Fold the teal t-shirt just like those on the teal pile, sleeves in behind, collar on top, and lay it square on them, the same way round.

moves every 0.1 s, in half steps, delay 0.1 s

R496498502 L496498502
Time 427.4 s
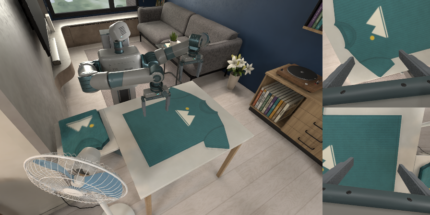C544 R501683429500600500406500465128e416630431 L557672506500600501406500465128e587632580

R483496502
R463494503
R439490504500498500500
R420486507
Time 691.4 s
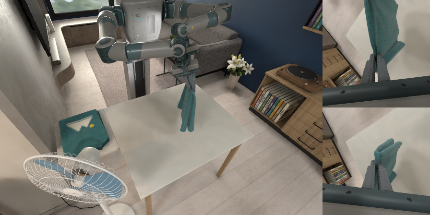C544 R551645435541591502409540511008e441596450 L556645476539591488409540511007e596573535

R498498492497522481500 L531498486495524482500
R498498492498522483500 L531498486495522482500
R497496495496522484500 L529498487496522484500
R498496496495522485500 L527496486496522484500
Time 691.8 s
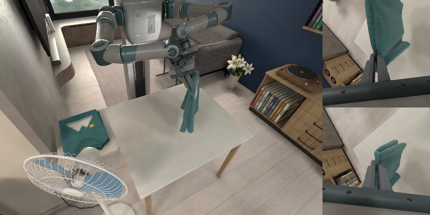C544 R550645433549587495416549522008e434599449 L561645473546587481416549522007e597572536

R498498496495522485500 L525496487495520485500
R498498496495520487500 L525496487495520487500
R498498496495518487500 L521498489494518488500
R501496497496516488500 L521498489496516488500
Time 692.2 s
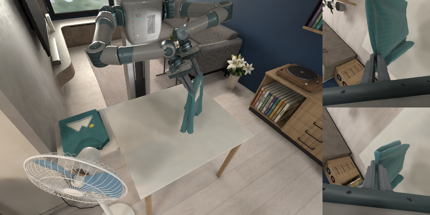C544 R550645432555583486423556530008e430601449 L565644470550583474423556530007e598571538

R499496498495514489500 L520498490495514489500
R500496500495512491500 L516496492495512491500
R499498503496508493500 L512498496497510495500
R499498503 L504498500498506496500
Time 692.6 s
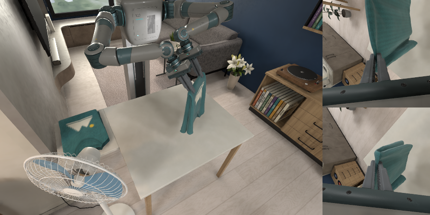C544 R550645431558579480428561534008e427603449 L568645468552579468428561534006e600571539

hold
hold
hold
hold
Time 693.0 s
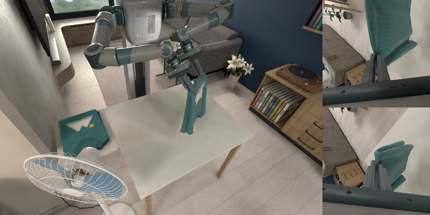C544 R550645431559578479429562534008e426604449 L569645468552579466429562535006e600571540

Re509526504
Re518552509
Re524578517
R501498502500502500500e530594523
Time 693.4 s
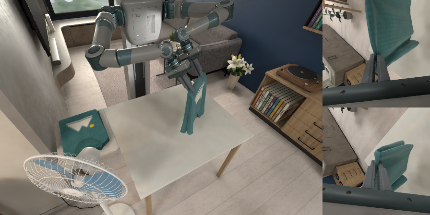C544 R550645432559578479429562534008e427606449 L569645468552579466429562535006e600571540

Re540604529
Re541598533
Re545592535
Re549588540
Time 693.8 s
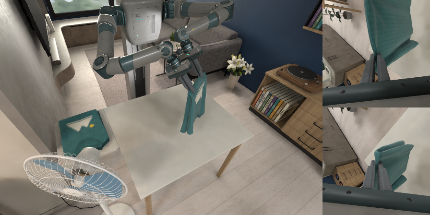C544 R551645431558579479429562535008e431620453 L569645468552579466429562535006e600571540

Re553584543
Re558580547 Le496496497
Re562576551
Re566570554
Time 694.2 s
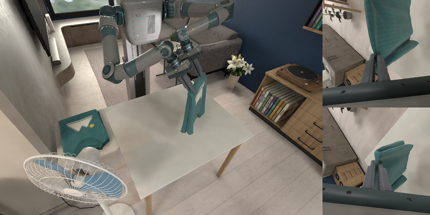C544 R550645431558578480429562535008e439634460 L569645468552579466429562535006e600571540

Re569564557
Re573558559
Re565546552
hold
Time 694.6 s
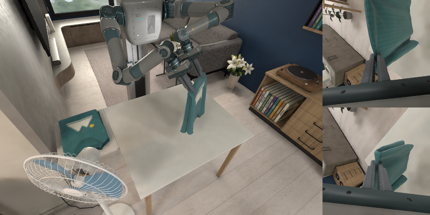C544 R550645431559578480429562535008e449645468 L569645468552579466429562535006e600570540

hold
hold
hold
hold
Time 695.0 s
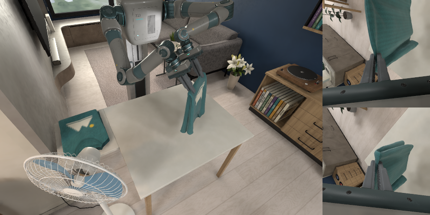C544 R550645431558579479429562535008e454649473 L569645468552579466429562535006e600570540

hold
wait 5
B498499498
B490493488
B478484474
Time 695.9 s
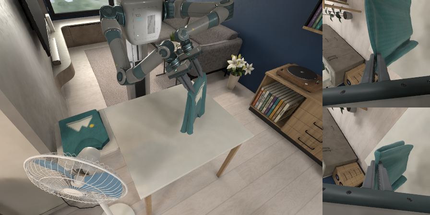C544 R550645431558579479429562535008e454649473 L569645468552579466429562535006e600570539

B466475460
B457470449
B451467443
R496496505 B451467443
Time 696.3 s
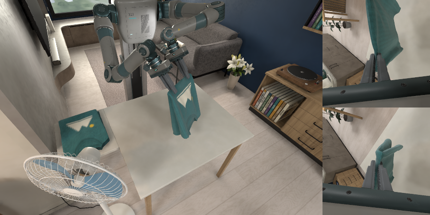C544 R519645430555579473433561542008e426649481 L541645465548579461433561542006e579570532

L508500503 B456470448
B465476458
B477484471
B488492484
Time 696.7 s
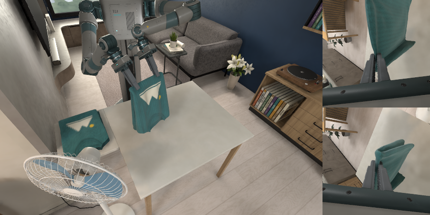C544 R472644435552578465441562551008e390649498 L499644466542578454441562551006e549570526

B499494486
B507487475
B511477458
B515470445
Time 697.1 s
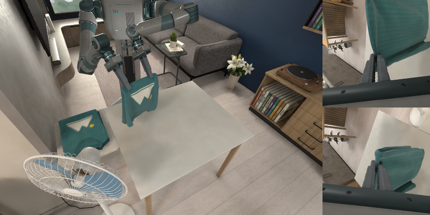C544 R461644434548579462443562555008e377650502 L489644463538579451443561555006e537569520

B518465436
B518464433
B517467437
B514473447
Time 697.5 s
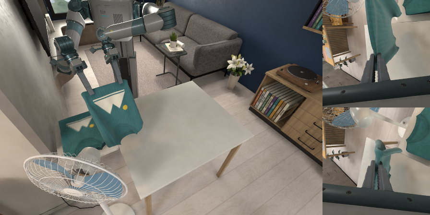C544 R411645421542579454454562564008e344650505 L445645445530579446454562564006e504569493

B510480461
B504488479
hold
hold
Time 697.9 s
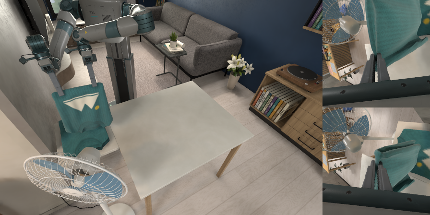C544 R380645419536578449462562569008e324650509 L416644438524578443462562569006e482569479

hold
hold
hold
hold
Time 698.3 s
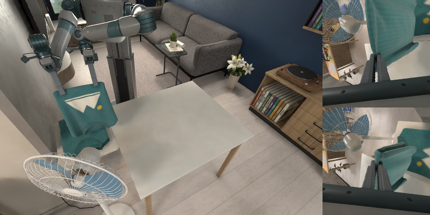C544 R382644420535579449462562569008e324649509 L418644439523578442462562569006e481569480

hold
hold
R501498506 L503498505
hold
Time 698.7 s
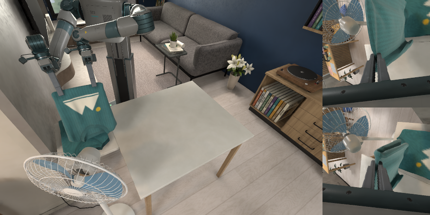C544 R380645419536579449462562569008e323650509 L417644439523578443462562569006e481569479

hold
hold
hold
hold
